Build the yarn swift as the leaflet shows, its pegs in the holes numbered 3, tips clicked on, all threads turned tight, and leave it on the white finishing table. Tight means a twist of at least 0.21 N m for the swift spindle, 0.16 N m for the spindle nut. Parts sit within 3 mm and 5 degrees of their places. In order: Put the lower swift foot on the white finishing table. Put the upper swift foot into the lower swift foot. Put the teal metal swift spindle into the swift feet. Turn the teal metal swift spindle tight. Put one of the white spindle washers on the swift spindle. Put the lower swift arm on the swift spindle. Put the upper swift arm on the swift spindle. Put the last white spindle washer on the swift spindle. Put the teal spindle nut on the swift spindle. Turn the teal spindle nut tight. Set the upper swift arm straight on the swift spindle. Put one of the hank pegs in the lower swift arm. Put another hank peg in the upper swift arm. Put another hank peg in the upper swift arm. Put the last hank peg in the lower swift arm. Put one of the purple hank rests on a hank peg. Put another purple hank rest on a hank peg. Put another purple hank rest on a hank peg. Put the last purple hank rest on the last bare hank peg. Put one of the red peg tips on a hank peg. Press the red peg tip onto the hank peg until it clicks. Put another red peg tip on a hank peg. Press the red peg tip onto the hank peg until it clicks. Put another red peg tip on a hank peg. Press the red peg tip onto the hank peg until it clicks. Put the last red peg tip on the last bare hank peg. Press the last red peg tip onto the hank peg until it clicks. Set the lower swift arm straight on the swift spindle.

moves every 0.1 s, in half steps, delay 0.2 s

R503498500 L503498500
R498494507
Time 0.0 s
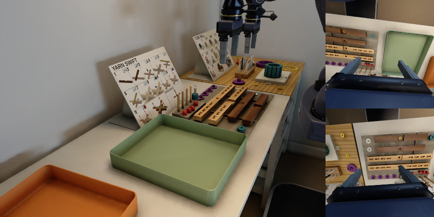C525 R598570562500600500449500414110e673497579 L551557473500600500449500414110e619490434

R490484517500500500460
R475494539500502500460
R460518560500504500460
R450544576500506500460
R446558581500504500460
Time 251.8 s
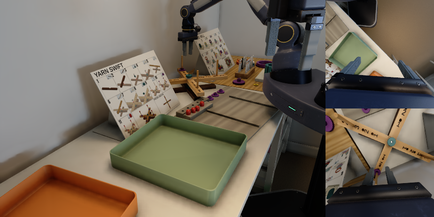C525 R530588620499600500421500439033e585495580 L559536385500600500516500401110e636469399

R551528376
R549530380
R549536383
R549544383e504486479
R547552389e488496484
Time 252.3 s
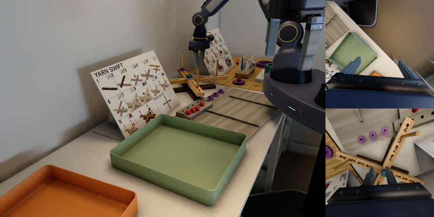C525 R543597585499600500421500439033e594480567 L559536385500600500516500401110e636469399

R543560395
R534568422
R521574452
R512564479
R505546494
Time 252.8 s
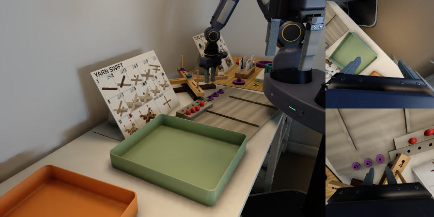C525 R552611563500600500421500439033e587481563 L559536385500600500516500401110e636469399

R503526500
hold
hold
hold
hold
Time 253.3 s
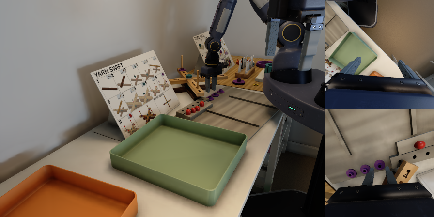C525 R553620561500600500421500439033e578487563 L559536385500600500516500401110e636469399

hold
hold
R501500502
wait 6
R501512502
R500524503
R500530503
R498530501500500500500
R503528500
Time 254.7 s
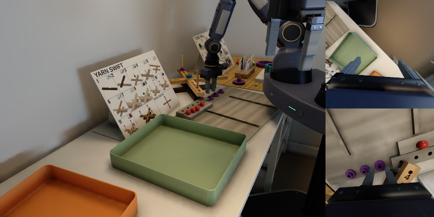C525 R552624562500600500421500439033e574491563 L559536385500600500516500401110e636469399

R503520500
R503510500
hold
hold
R502500499500500500468
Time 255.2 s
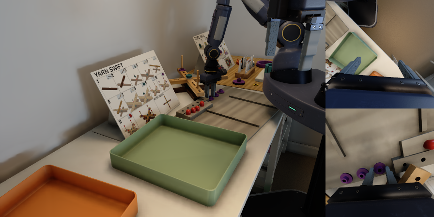C525 R552629562500600500421500439033e570494563 L559536385500600500516500401110e636469399

hold
hold
hold
hold
hold
hold
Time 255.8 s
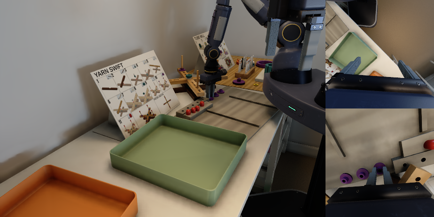C525 R552629562500600500421500439018e570494563 L559536385500600500516500401110e636469399

hold
R501478502
R501456502
R502434499
R502424499
R500418500
R495416504
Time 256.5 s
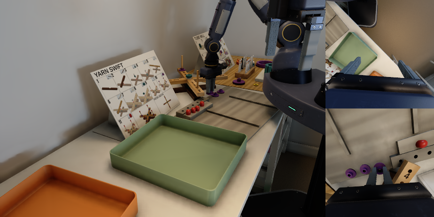C525 R552620562500600500421500439018e576488563 L559536385500600500516500401110e636469399

R478412517
R455408529
R433416543
R417428553
R409444559
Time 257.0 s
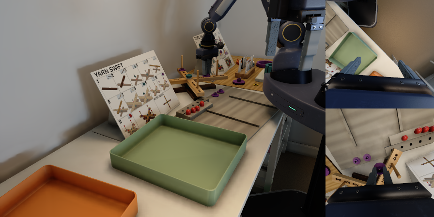C525 R543594567500600500421500439018e595477562 L559536385500600500516500401110e636469399

R404452562e460530517
R401462565
R398468564
R400480563
R400488563
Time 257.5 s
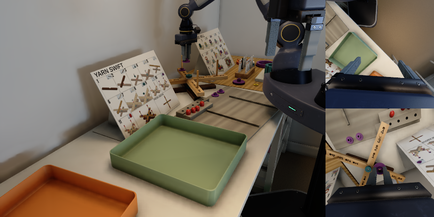C525 R520583582501600499421500439018e587483565 L559536385500600500516500401110e636469399

R411502558
R426514548
R450526533
R470528517
R489518508
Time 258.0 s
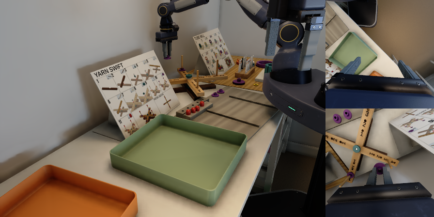C525 R497583597501600499421500439018e569501569 L559536385500600500516500401110e636469399

hold
R503498500
hold
hold
hold
